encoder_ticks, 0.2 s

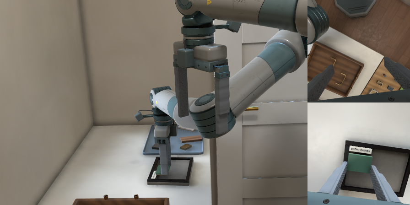R joints 71 -13 99 114 113 86 -62, 427 -507 49, 0 0 -100, -65 -76 0, 59. L joints 107 9 -89 82 107 -95 75, 601 -42 398, 0 0 -100, 0 100 0, 128. Torso joints 772. Base. Camera 1105 654 706, -46 -84 -29, -86 50 -7
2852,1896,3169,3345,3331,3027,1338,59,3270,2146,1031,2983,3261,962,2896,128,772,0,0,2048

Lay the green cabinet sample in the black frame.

2849,1897,3172,3343,3335,3025,1338,51,3270,2146,1031,2983,3261,962,2896,128,772,0,0,2048
